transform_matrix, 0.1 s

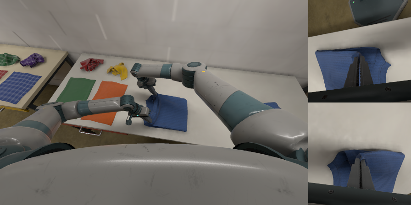R 585 -5 898, -7 -42 -91, -15 -89 42, 3. L 360 32 898, -7 -42 -91, 15 90 -42, 5. Base. Head 0 62. Camera 121 2 1627, 47 0 -88, 0 -100 0
right matrix: 0.986 -0.151 -0.073 0.585 -0.167 -0.893 -0.417 -0.005 -0.002 0.423 -0.906 0.898; gripper: 0.003
left matrix: -0.987 0.148 -0.070 0.360 0.163 0.895 -0.415 0.032 0.001 -0.421 -0.907 0.898; gripper: 0.005
base: 0.000 0.000 0.000
head: 0.000 1.082

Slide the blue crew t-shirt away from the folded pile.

right matrix: 0.987 -0.138 -0.078 0.586 -0.159 -0.866 -0.473 0.005 -0.002 0.480 -0.877 0.878; gripper: 0.000
left matrix: -0.987 0.143 -0.079 0.361 0.163 0.867 -0.471 0.042 0.001 -0.477 -0.879 0.877; gripper: 0.006
